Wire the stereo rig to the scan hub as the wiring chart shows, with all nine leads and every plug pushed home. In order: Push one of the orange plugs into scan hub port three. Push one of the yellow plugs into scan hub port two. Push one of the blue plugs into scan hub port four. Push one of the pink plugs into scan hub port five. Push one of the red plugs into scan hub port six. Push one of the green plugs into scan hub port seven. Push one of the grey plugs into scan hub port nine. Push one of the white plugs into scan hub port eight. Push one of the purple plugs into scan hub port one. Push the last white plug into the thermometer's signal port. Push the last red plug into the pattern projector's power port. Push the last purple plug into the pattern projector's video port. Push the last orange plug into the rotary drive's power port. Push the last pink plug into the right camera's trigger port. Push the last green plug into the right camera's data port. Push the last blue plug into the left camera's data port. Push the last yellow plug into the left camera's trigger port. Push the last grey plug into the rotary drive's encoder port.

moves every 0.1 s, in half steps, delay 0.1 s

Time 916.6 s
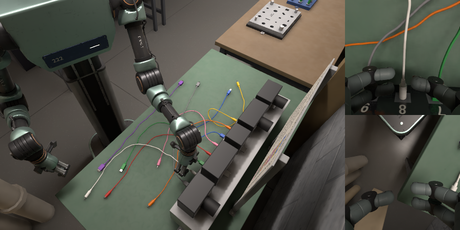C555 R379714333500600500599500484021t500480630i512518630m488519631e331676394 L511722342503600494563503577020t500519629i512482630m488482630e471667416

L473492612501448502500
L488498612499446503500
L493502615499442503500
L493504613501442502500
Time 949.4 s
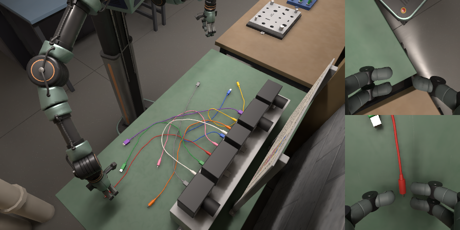C555 R429725318502600495577495436019t500481630i512518631m488517631e402617377 L548693532500600500470500595026t500522630i512479630m488479630e481655571

hold
R501506502500498500500t500499500m500501500
R500518500499496498500
R500536500499496498500
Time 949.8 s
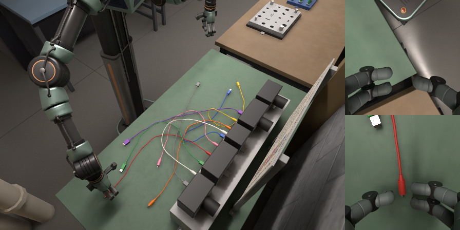C555 R429726317502600495578495437020t500481630i512518631m488518631e402618378 L548693532500600500470500595026t500522630i512479630m488479630e481655571

R499546498498496501500
R499540503
R499526503
R499512503
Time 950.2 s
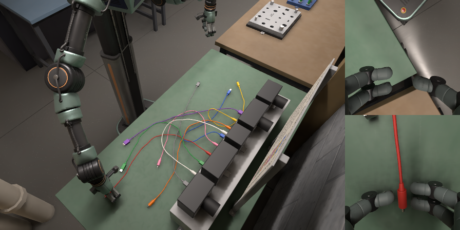C555 R429735317503600495579495439020t500481630i512518631m488518631e410627381 L548693532500600500470500595026t500522630i512479630m488479630e481655571

hold
hold
hold
Rt500503501i500496500m500496500
Rt500504501i500495500m500495500
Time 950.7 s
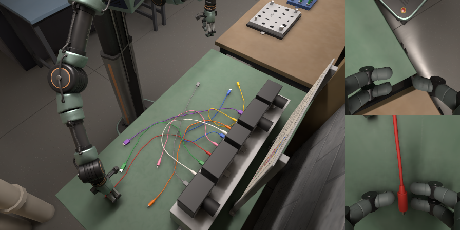C555 R429736317502600495579495439020t500481628i512518631m488518631e412629381 L548693532500600500470500595026t500522630i512479630m488479630e481655571

Ri500495500m500495500
Rt500503501i500495500m500495500
Rt500502501i500495500m500495500
Rt500498501i500495500m500499500
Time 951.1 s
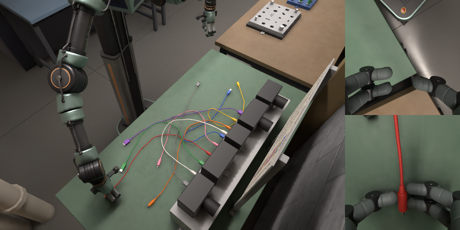C555 R429736317502600495579495439010t500485629i512513630m488513631e412629381 L548693533500600500470500595026t500522630i512479630m488479630e481655571

Rt500498501i500499500
Rt500504498i500497498m500495497
Rt500510495i500493496m500491495
Rt500514492i500490494m500488493
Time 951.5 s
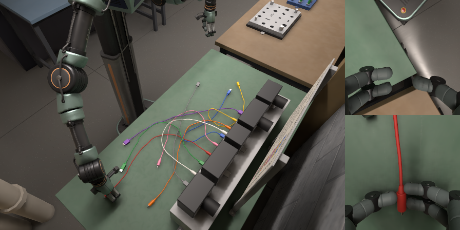C555 R429736317502600495579495439008t500485629i512510630m488512631e412629381 L548693532500600500470500595026t500522630i512479630m488479630e481655571

Rt500513492i500489493m500488493
Rt500513493i500489494
Rm500487493
hold
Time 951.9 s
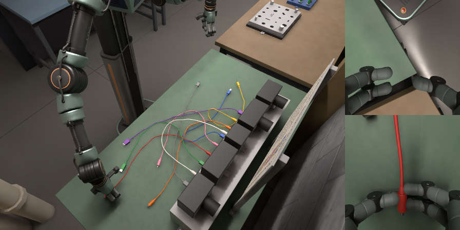C555 R429736317502600494579495439005t500488627i512509630m488511630e412629381 L548693532500600500470500595026t500522630i512479630m488479630e481655571

hold
R498484501
R504466502500498500500
R522446514500494500500
R542436530500490500500
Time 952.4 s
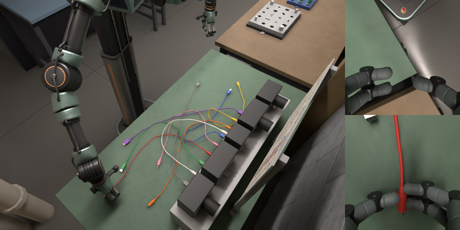C555 R430732317502600494580495440005t500488628i512509630m488511630e408626380 L548693532500600500470500595026t500522630i512479630m488479630e481655571

R567440549500484500500
R590452563502476499500
R600460568502468499500
R603462568501460502500
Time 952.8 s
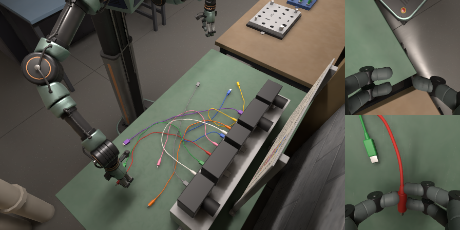C555 R447720328503600495588495453005t500488628i512509630m488511630e400614377 L548693532500600500470500595026t500522630i512479630m488479630e481655571

R599464566501456502500
R598464564502456499500
R599464566502454499500
R600464568500454500500
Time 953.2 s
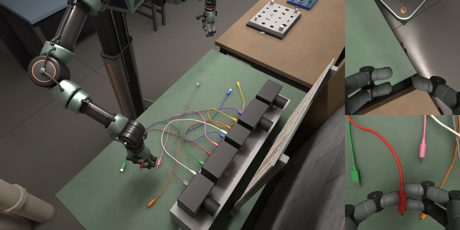C555 R469713342504600496599496484005t500488628i512509630m488511630e403618377 L548693532500600500470500595026t500522630i512479630m488479630e481655571

R600464568500454500500
R597464565500454500500
R598464564498454501500
R602464566498454501500
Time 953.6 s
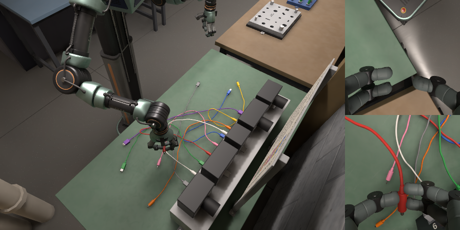C555 R491705357505600498598496519005t500488628i512509630m488511631e413633385 L548693532500600500470500595026t500522630i512479630m488479630e481655571

R600464568500454500500
R599464569500454500500
R597464565498456501500
R597466565498456501500
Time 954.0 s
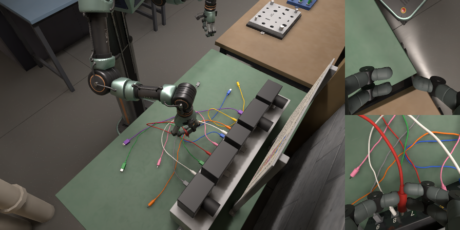C555 R514698371505600499586497552005t500488628i512509630m488511631e434648398 L548693532500600500470500595026t500522630i512479630m488479630e481655571

R599468566500458500500
R600470568500464500500
R603476568500470500500
R604484565500476500500
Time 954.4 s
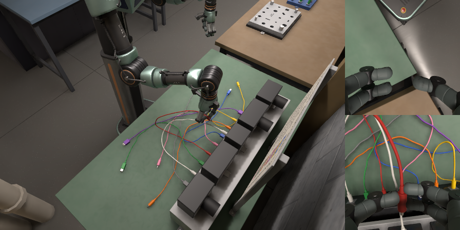C555 R536691385504600500567497575005t500488628i512509630m488511631e459652413 L548693533500600500470500595026t500522630i512479630m488479630e481655571

R597502544499486498500
R593520520499492498500
R567528499
R536524486
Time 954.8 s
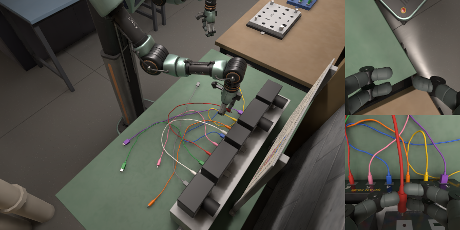C555 R557693393504600500558498581005t500488628i512509630m488511631e480645422 L548693533500600500470500595026t500522630i512479630m488479630e481655571

R511514488
R500504493
hold
hold
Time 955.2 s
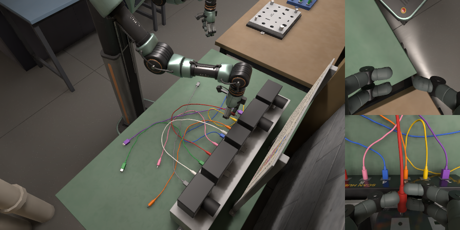C555 R561696391504600500559497581005t500488628i512509630m488511631e484642421 L548693533500600500470500595026t500522630i512479630m488479630e481655571

hold
hold
hold
R496500498
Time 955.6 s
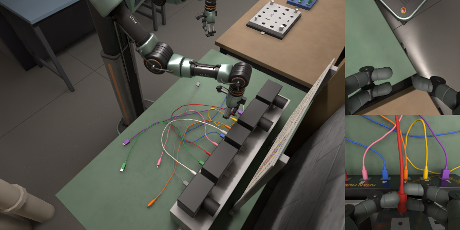C555 R561696391504600500559497581005t500488628i512509630m488511631e484642420 L548693533500600500470500595026t500522630i512479630m488479630e481655571

hold
hold
hold
hold
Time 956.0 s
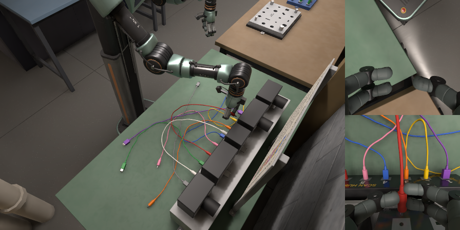C555 R560696391504600500559497581005t500488628i512509630m488511631e484642420 L548693533500600500470500595026t500522630i512479630m488479630e481655571

hold
R502498496501500502500
R508496490
R510496486501500502500
R511498488
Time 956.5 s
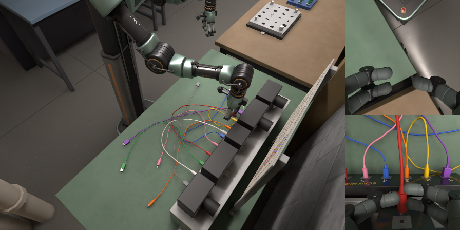C555 R562696389503600501559497581005t500488628i512509630m488511631e485640419 L548693533500600500470500595026t500522630i512479630m488479630e481655571

R511498491
R509496492
R509496492
R511496491t500513493i500488493m500486493
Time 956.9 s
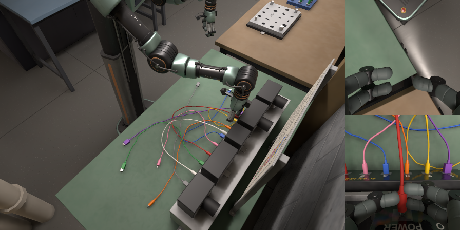C555 R564696387503600501559497581005t500488628i512509630m488511631e488637417 L548693533500600500470500595026t500522630i512479630m488479630e481655571

R513494487
R514494486
R518492483
R521492481
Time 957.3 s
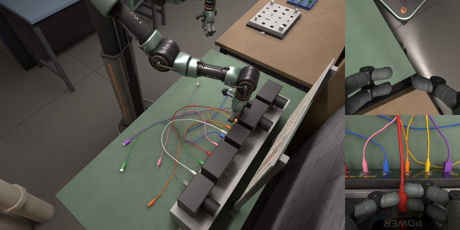C555 R565696387502600501559497581005t500488628i512509630m488511631e491635416 L548693533500600500470500595026t500522630i512479630m488479630e481655571

R518494483
hold
R511494488
R506496491
